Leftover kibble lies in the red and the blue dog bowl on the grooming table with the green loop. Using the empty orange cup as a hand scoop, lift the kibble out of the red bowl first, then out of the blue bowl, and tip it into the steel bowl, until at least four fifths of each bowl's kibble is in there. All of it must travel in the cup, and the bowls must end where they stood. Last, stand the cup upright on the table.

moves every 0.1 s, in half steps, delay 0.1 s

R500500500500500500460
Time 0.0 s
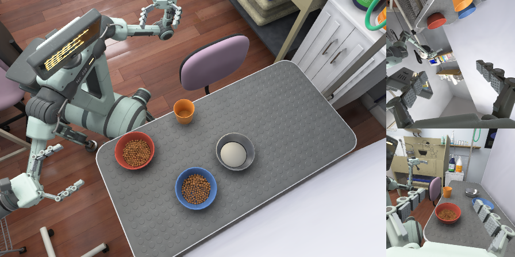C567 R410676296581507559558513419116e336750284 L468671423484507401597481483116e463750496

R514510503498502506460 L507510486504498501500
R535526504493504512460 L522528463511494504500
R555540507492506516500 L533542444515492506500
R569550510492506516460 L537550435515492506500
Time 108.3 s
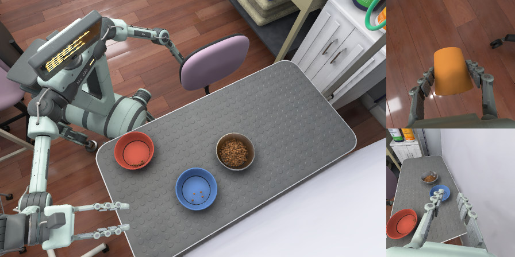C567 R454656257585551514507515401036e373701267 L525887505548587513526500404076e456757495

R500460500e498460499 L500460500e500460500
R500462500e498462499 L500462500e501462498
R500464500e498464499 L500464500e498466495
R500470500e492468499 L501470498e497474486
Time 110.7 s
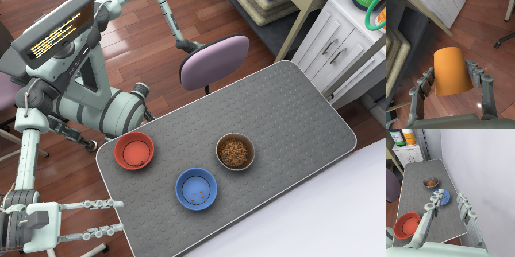C567 R454643258585551513507515401036e372689267 L527807504565571525481547414076e447699528

L505388493523522496500
L505386491524522494500
L504388489524522494500
L502388488521522495500
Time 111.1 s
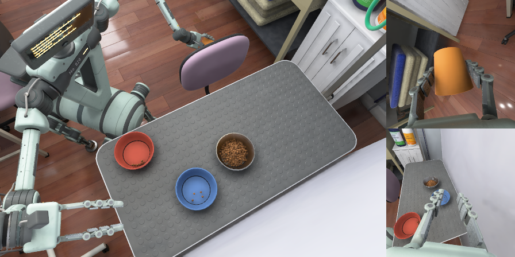C567 R454643258585551513507515401036e372689267 L527785502571566525471560426076e438693533

L502388488521522495500
L503388486523522496500
L504388482523522496500e454490515
L502390482523522496500
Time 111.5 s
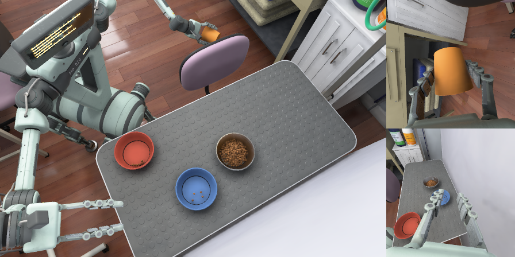C567 R454643258585551514507515401036e372689267 L528757499578559523460574446076e424687539

L501392479522522493500
L501392479522522493500
L503392475523522496500
L501392473523522496500
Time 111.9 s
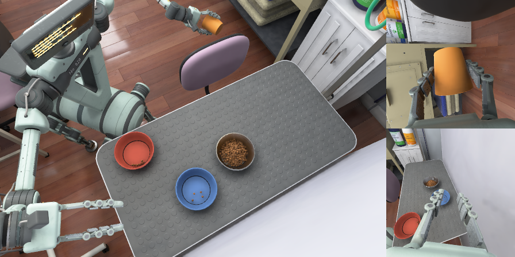C567 R454643258585551513507515401036e372689267 L528733494583552519455583466076e417685540

L500392472521522495500e484502503
L498394470521522495500e490508503
L498396465523522496500
L499396461524522494500
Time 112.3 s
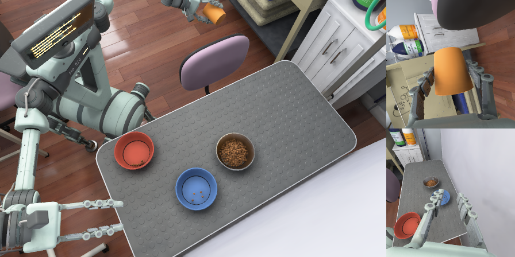C567 R454643258585551513507515401036e372689267 L527712488587548513454588486076e414686540

L499398457522524493500
L496400454521522495500
L495402449521522495500
L497404445521522495500
